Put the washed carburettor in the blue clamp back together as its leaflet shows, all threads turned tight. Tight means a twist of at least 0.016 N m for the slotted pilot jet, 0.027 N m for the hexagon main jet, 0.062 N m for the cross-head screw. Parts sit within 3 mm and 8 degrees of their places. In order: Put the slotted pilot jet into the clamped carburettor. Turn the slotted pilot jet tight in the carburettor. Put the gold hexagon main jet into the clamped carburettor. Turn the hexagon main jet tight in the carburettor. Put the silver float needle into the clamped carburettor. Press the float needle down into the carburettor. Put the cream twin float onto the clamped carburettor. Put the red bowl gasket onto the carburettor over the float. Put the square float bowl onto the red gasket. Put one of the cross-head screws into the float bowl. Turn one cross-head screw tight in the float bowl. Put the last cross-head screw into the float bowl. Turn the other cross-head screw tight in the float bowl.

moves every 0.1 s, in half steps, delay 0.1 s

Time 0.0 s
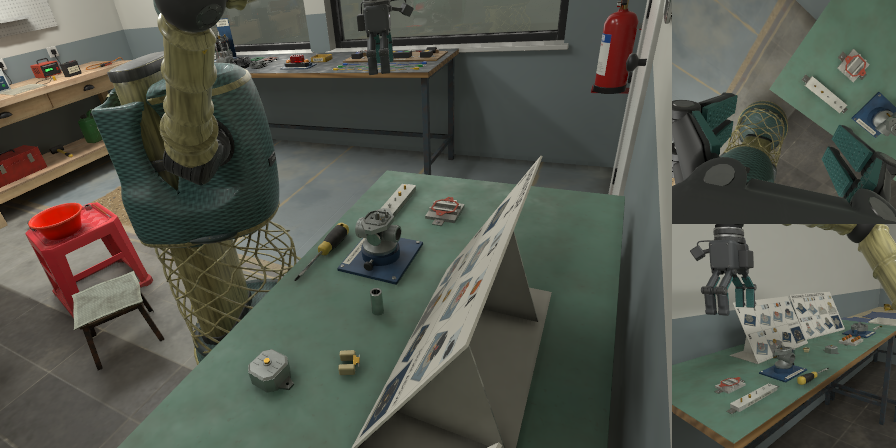C530 R522565545500600500481500402112e438505457

hold
B500500495
B500500481
B500500464
R497498496 B500500449
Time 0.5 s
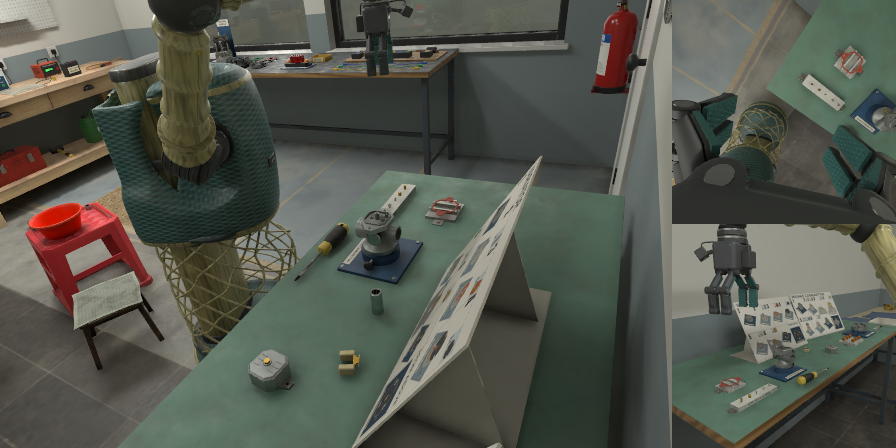C530 R520565538500600499476499403112e431505455

B500500440
B500500436
B500500439
B500500447
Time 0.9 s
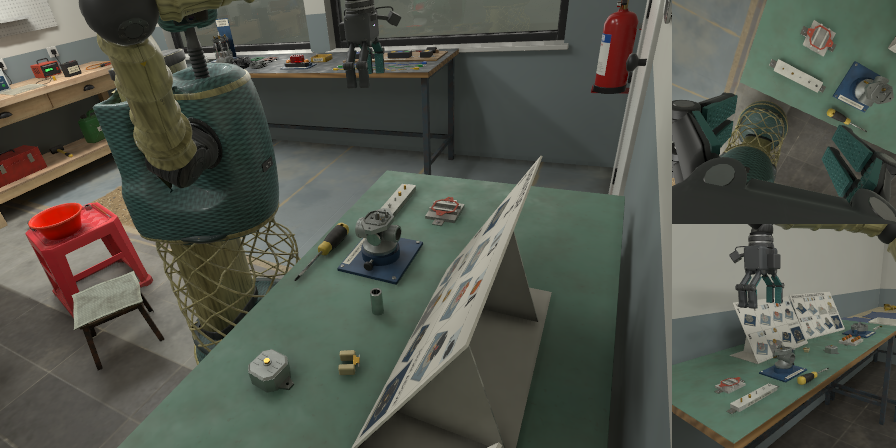C530 R508565513500600500458500409112e405505448

B500500461
B500500478
hold
R503500504
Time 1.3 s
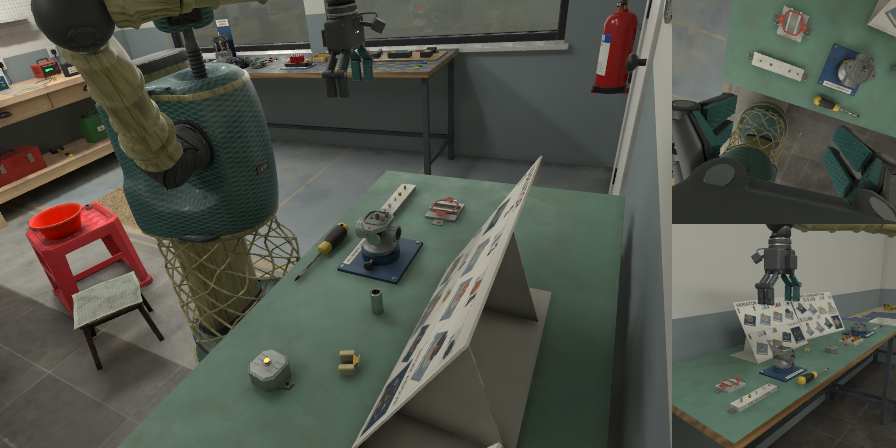C530 R501565504500600500451500413112e394505447

hold
hold
hold
hold
R505506505500488500460
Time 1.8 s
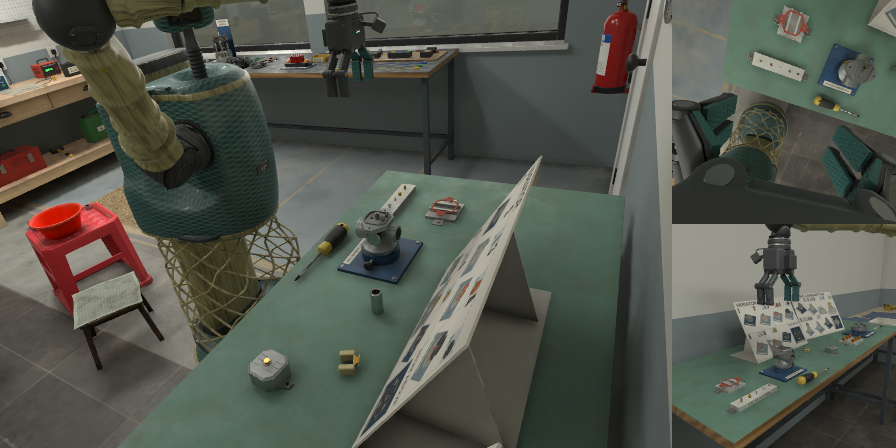C530 R502565504500600500451500413112e394505447

R511516509500472500460
R522530515500450500460e539526483
R532544520500430500460e556538475
R535552527500414500460e564546474
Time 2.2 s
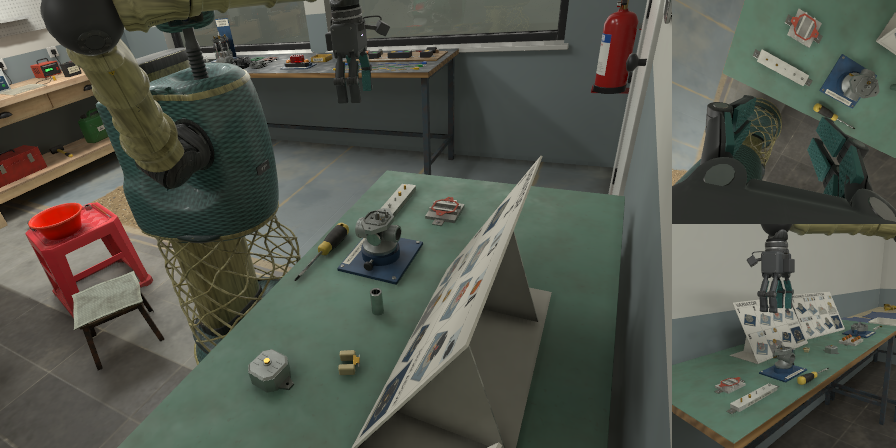C530 R506571507500600500485500401058e402510444

R533554528500406500460e566550476
R528556530500404500500e563554478
R527556528502404500500e561554478
R525556525502402500500e557556479
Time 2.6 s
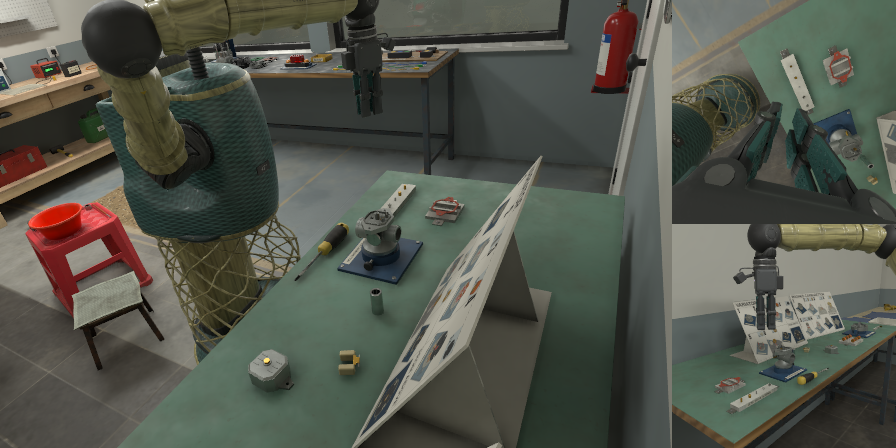C530 R512583514500600500554500416018e417521439

R523556523502402498500e553556481
R519556521500404498500e551558482
R518556518500404498500e549560482
R516558516500402500500e545560484
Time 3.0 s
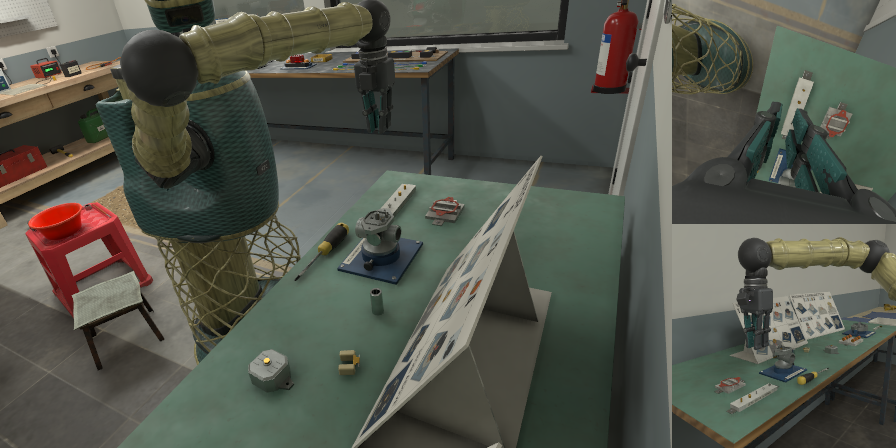C530 R516594518500600500594500465018e428534435

R517556512500402500500e542560485
R517556508500402500500e538562487
R517556506502402500500e534562486
R518556502502404500500e532560488
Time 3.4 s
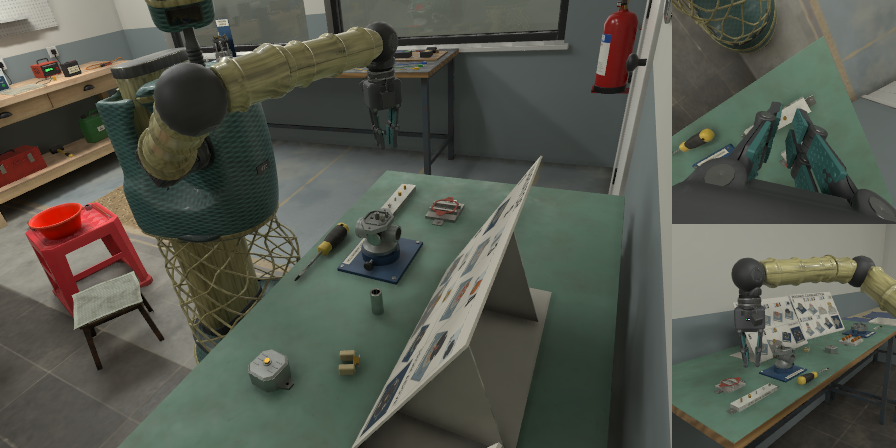C530 R520607520499600500593501538018e437547433

R520556499500408500500e530558490
R516560498500428500500e525554491
R510560499500454500500e517544492
R504548501500478498500
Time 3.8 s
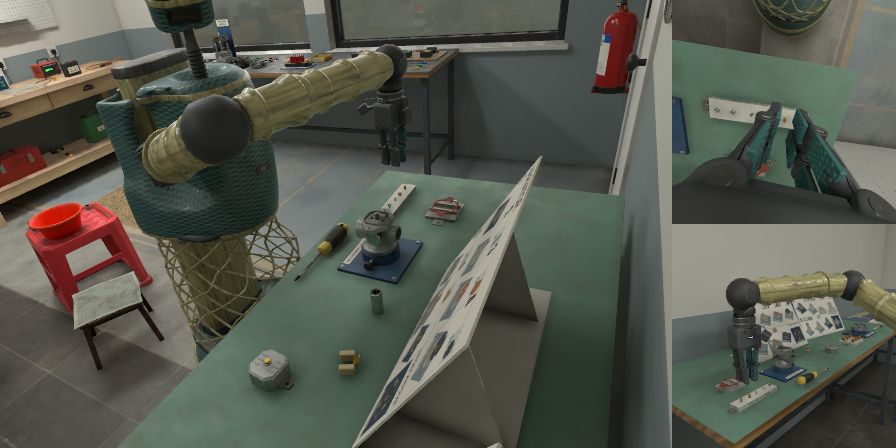C530 R524621520499600500553500585018e442559431

R502534500
R500516500
R500504500500500500500
hold
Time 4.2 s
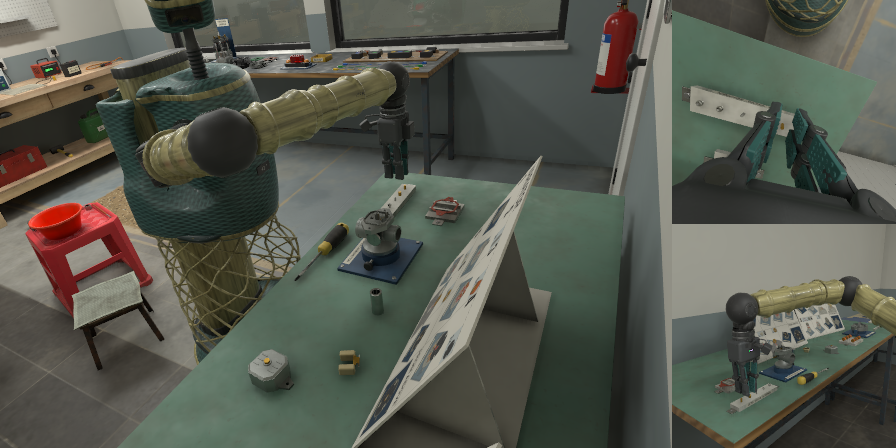C530 R524625520499600500550500587018e443561430

hold
R500500502
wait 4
R500508502
R499518504
R499528504
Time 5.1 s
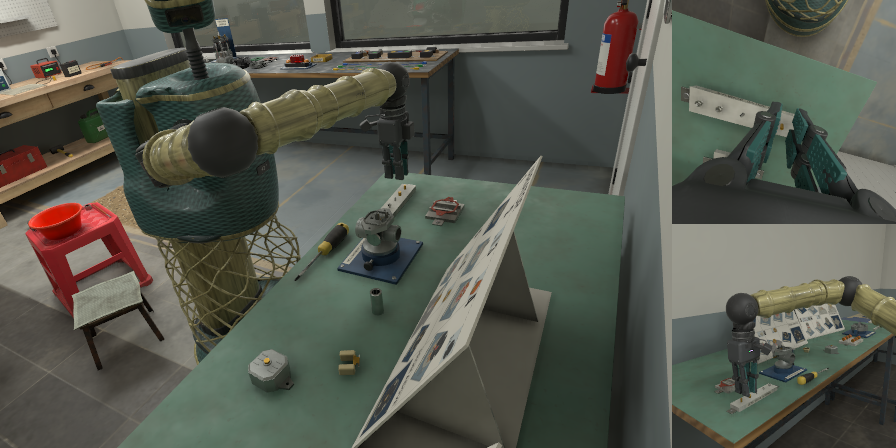C530 R524627520499600500550500587018e443561430

R499534506e510520499
R499530504
R500522502
R500510500
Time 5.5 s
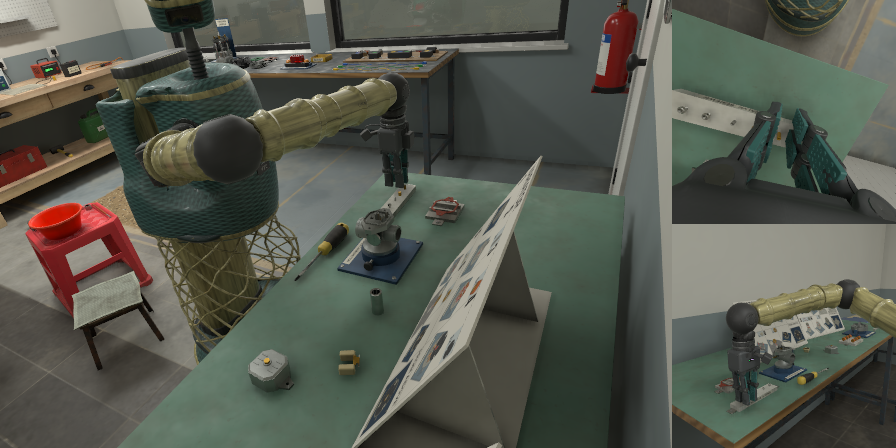C530 R524633521499600500550500587018e445564430

hold
hold
R500500500500500500482
hold
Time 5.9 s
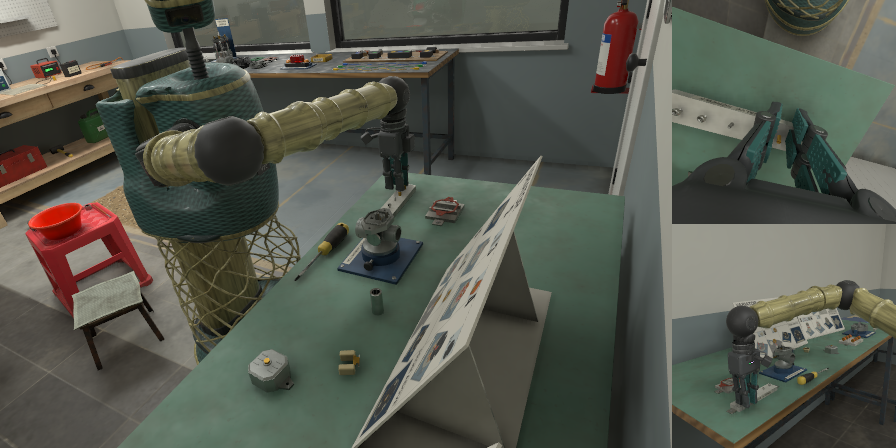C530 R524634521499600500550500587013e445565430

hold
hold
hold
hold
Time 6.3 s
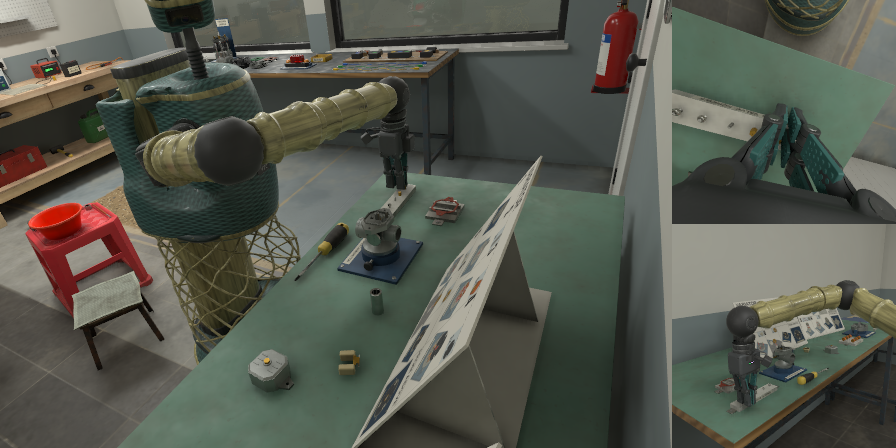C530 R524634521499600500550500587005e445565430

R500486502
R500470500
R496456487e484484496
R490450470500498500500e470486486
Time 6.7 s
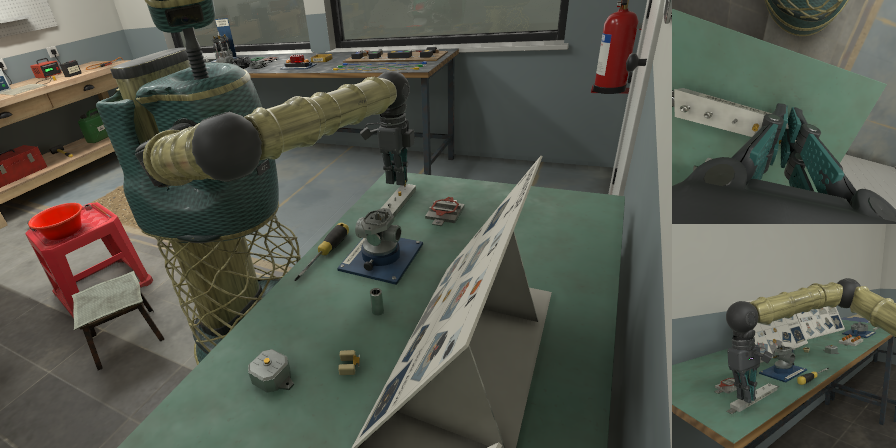C530 R524628520499600500550500587005e443562430

R480450441500496500500e447490471
R469452415500492500500e427496458
R463454400500492500500e415500453
R463456394500492502500e413500456
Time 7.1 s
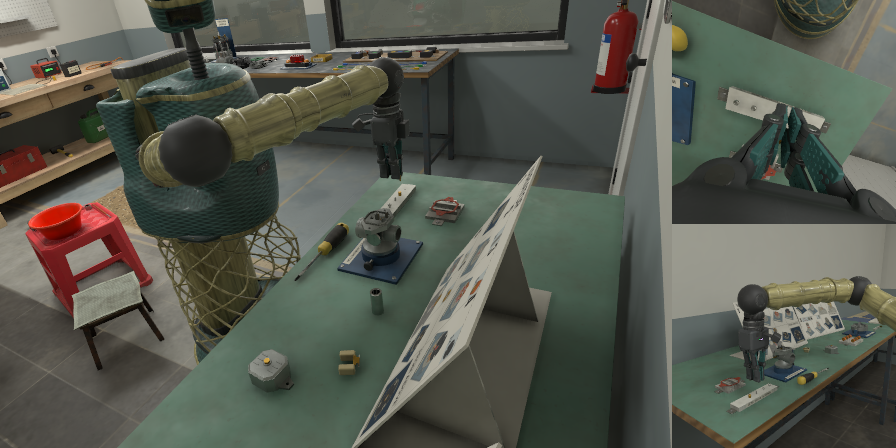C530 R517617500500600501545499589005e428561421

R463454394500492502500e414500463
R461454394498492502500e416506465
R460458392498490502500e416510467
R458464392498488500500e415514471
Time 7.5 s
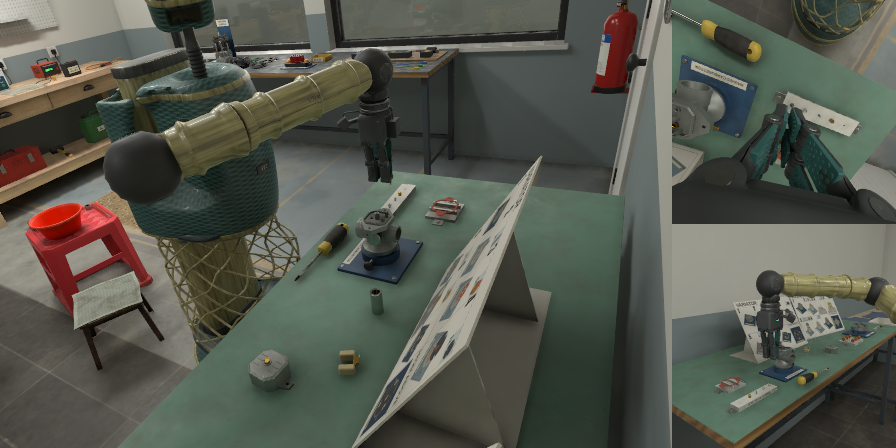C530 R510608480499600501540500592005e409562413

R453474393500486500500e415520473
R451484395500484502500e417522475
R457496412498484502500e432522481
R466504433498488502500
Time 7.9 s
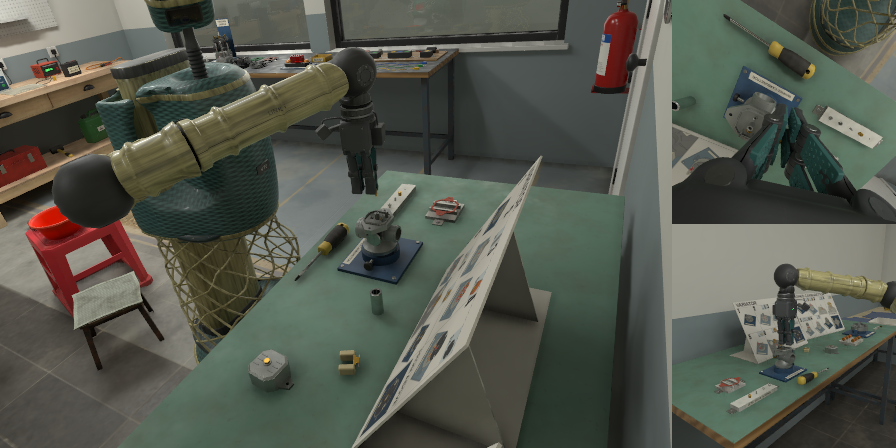C530 R500604458500600501529499596005e391567408

R481512461498492502500
R492518483
R500516498
hold
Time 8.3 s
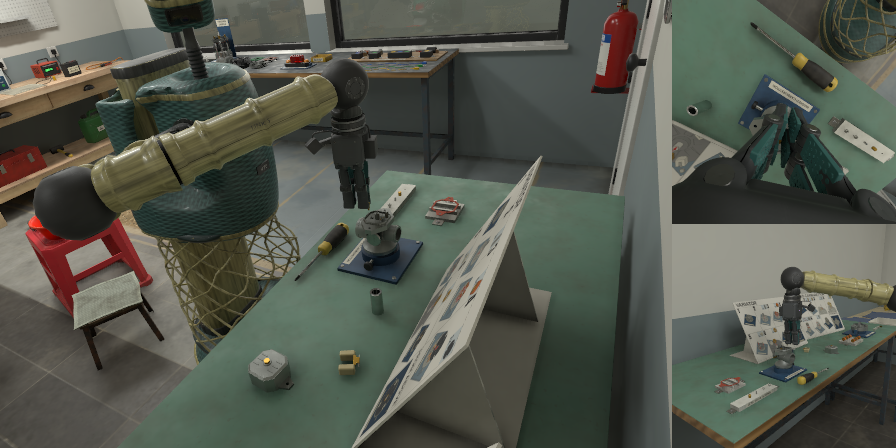C530 R497608452499600500526500597005e387569407

R500498502
hold
hold
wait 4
R504506501
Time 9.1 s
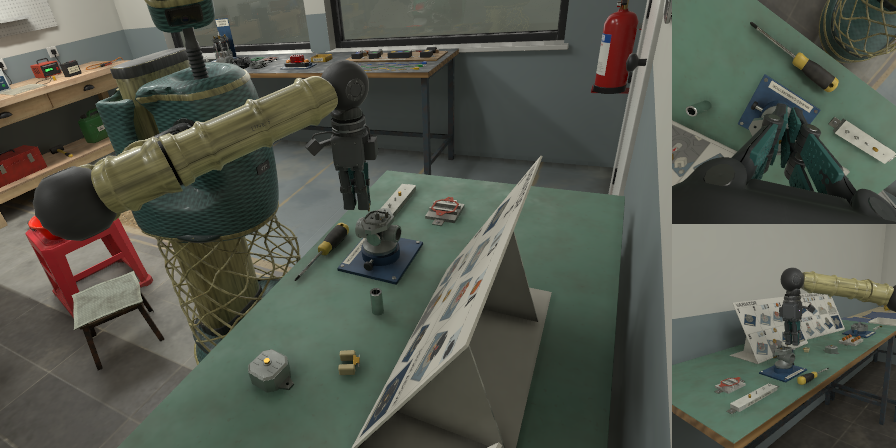C530 R497607452499600500526500597005e387569407

R506512501
R506516501
R504516501
R502514502500500498500
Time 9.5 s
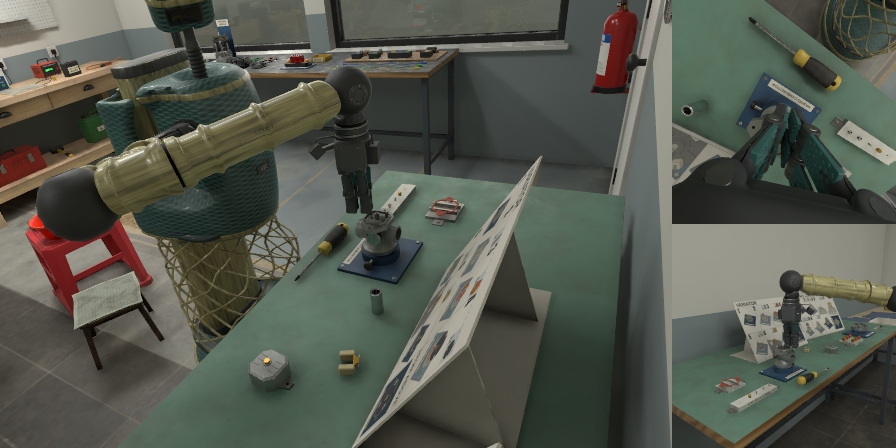C530 R498611452499600500526500597005e387570407

R500512502
hold
hold
hold
hold
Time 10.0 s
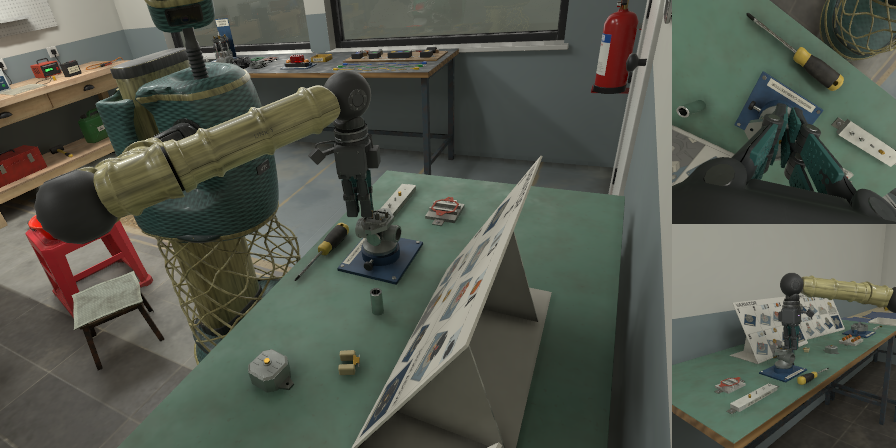C530 R498612452500600500526500597005e387571406

R501502504500516500500e504504501
R503502508500532500500
R503502508500538500500
R503502508500538500500
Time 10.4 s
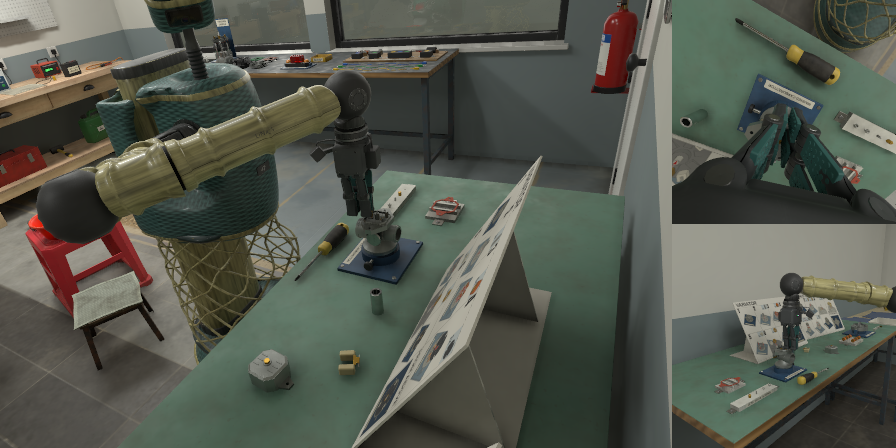C530 R498612453500600500547500588005e387570407

R505502509500538500500
R505502507500536500500e506498501
R503502504502524500500
R502500502502508500510
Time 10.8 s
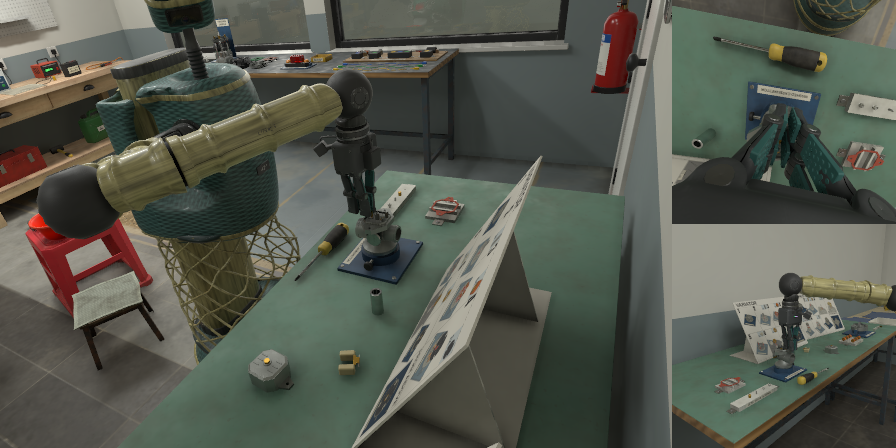C530 R499612454500600500564500577005e388569407

R496500503500492500506
R492496503500482500500
R488494502500478500500
R486498500500478500500
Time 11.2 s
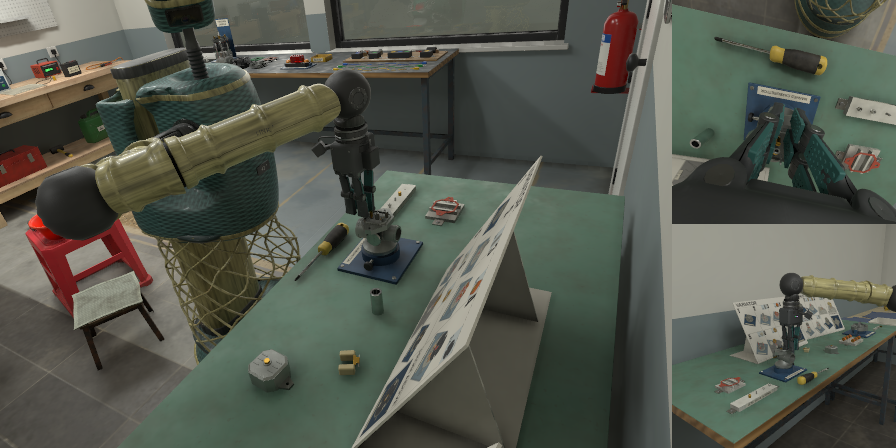C530 R497611454500600500556500583012e387569407

R489502494500486500500
R493502489500496500488
R495502489
R499502492
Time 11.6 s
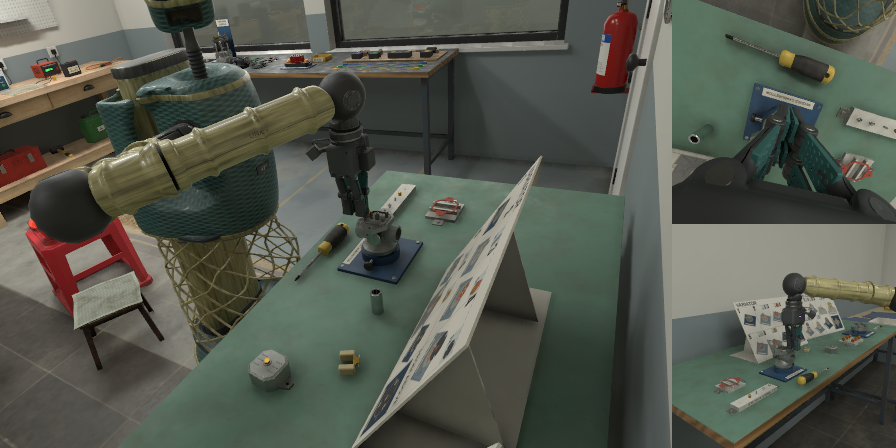C530 R495612452500600500551500586000e384570406

R505502495
R510500499
R513500510e518500502
R517500520e524500503
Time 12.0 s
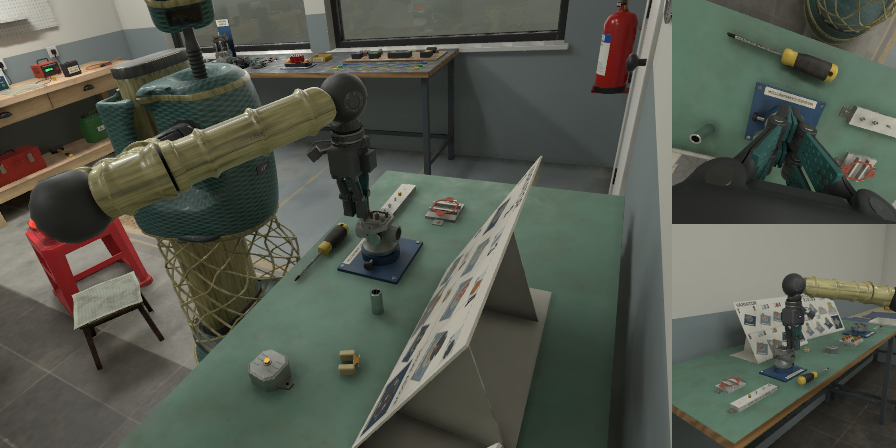C530 R497612453499600500551500586000e386570406

R521500527e526498503
R521498525
R510498519
R499498508
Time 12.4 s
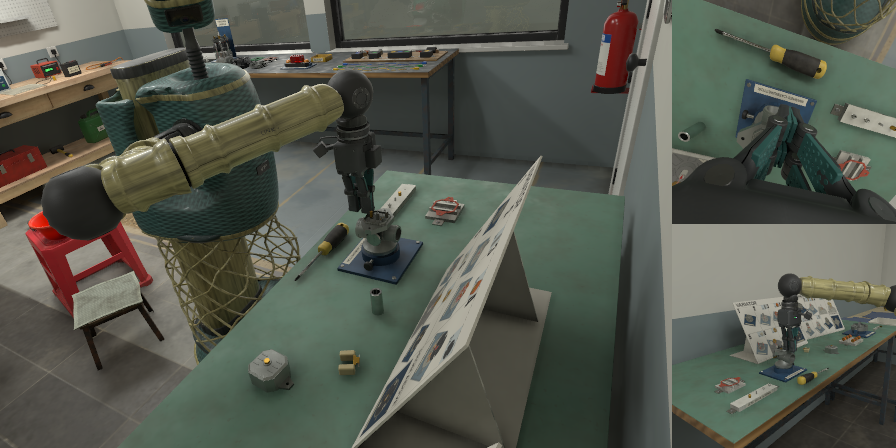C530 R499612457499600500551500586000e390569407

R484498484
R475498460
R486500468
R504500488
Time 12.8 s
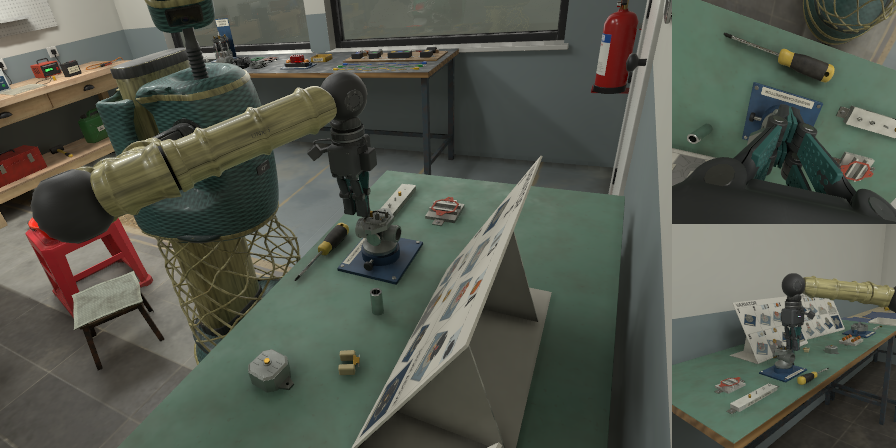C530 R496612451500600500551499586000e384570406

R515500512
R519498523
R523498527e528496504
R521498525e524498503
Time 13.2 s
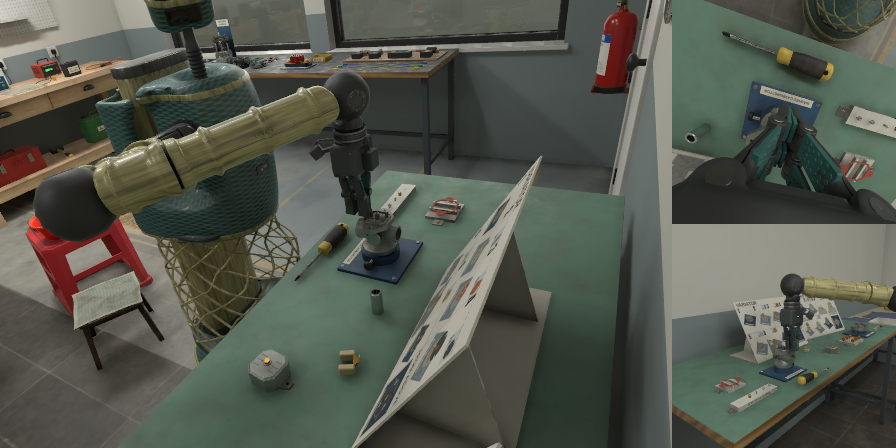C530 R498612455499600500551500586000e388570407

R512498520e514500502
R499498510e498500500
R484498484e474508495
R475500462
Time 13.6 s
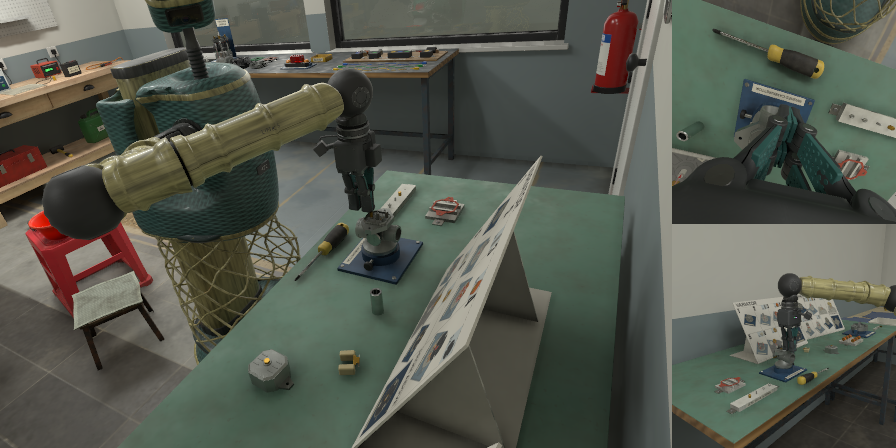C530 R497612455500600500551500586000e388570407

R486500468
R504500488
R515500512
R519500523
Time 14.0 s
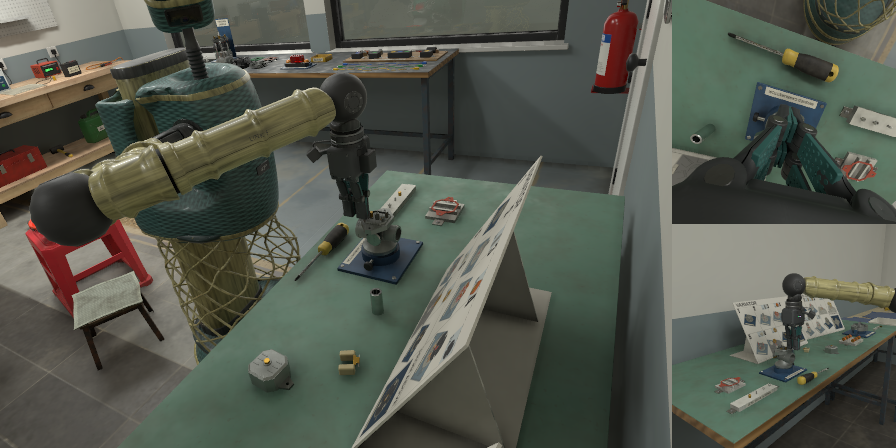C530 R497612453500600500551500586000e385571406

R523498527
R521498527
R512498520
R502500514
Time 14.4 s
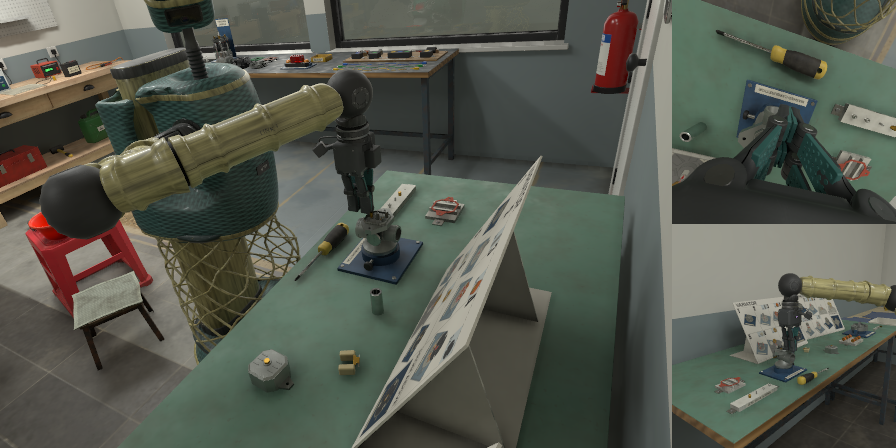C530 R499612457499600500551500586000e390569407

hold
R497498504
hold
hold
hold
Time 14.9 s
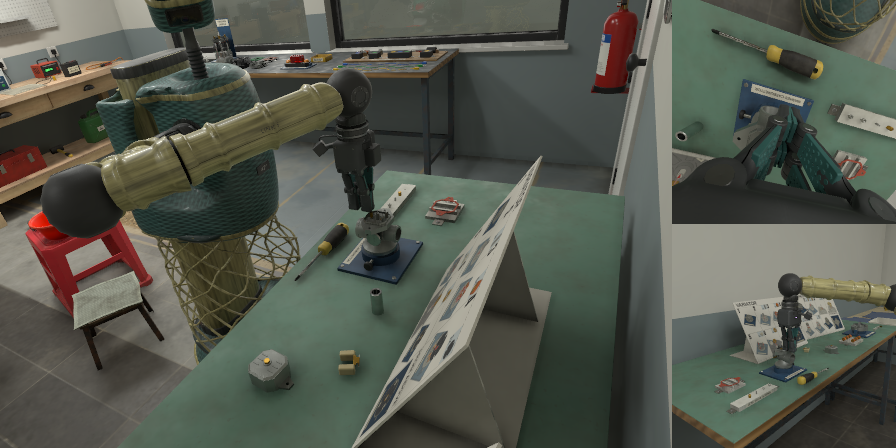C530 R499612458500600500551500586000e389569407

R500500500
R495500493500494500514
R486498480500482500500
R485496476500474500500e479516493
R492498481500472500500
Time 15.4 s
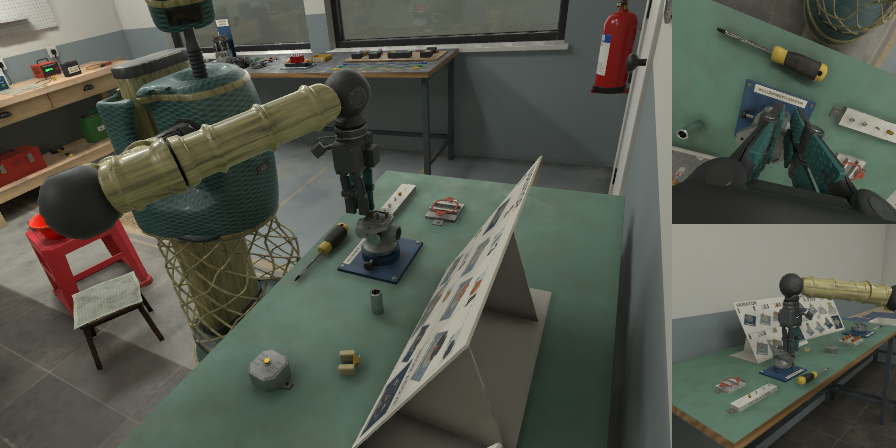C530 R497612455500600500543500590014e386570406

R502500486500474500500
R509500491500474500500
R509500493498478500500
R506502499
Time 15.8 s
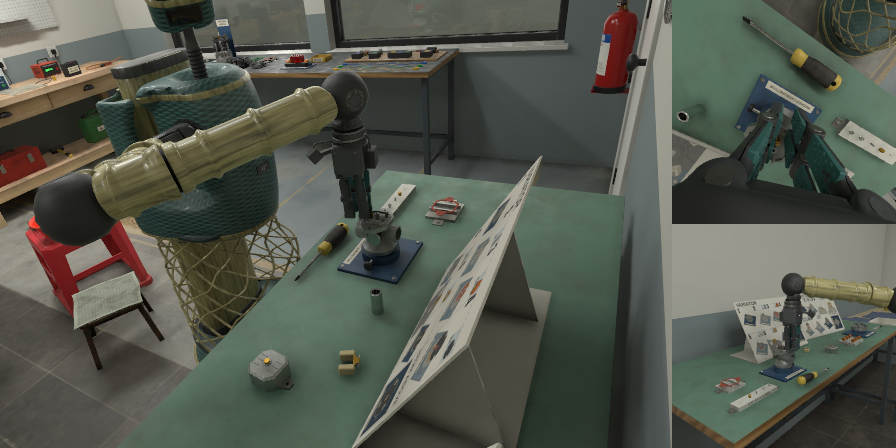C530 R498612452500600500523500597014e386571406

R502500502500498500486
R500500502
hold
hold
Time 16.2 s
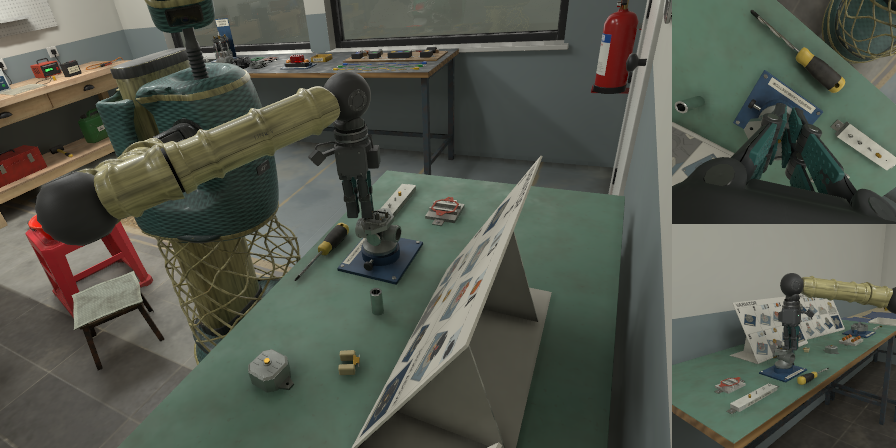C530 R498612452500600500522500598005e386571406

hold
hold
R501500504500512500500
R503500508500536502500
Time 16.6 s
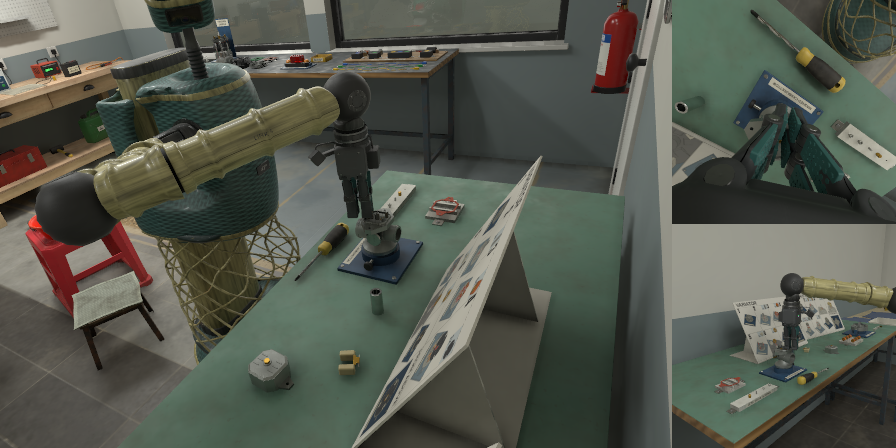C530 R498612452500600500525500597005e387571406

R505500511500552502500e510492503
R504500513500558500500e508494503
R507500511500560498500e508494503
R509500511500560500500e508490503
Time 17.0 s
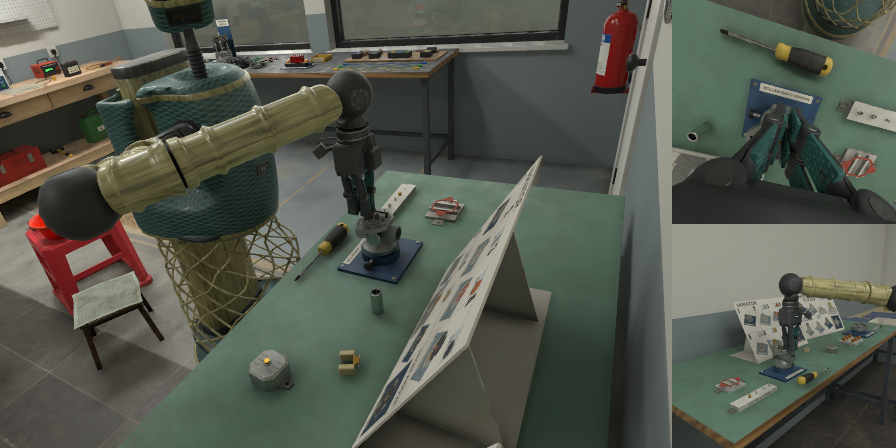C530 R499612454500600500563500578005e388569407

R507500509500544500500e508494503
R503500504500520500500
hold
hold
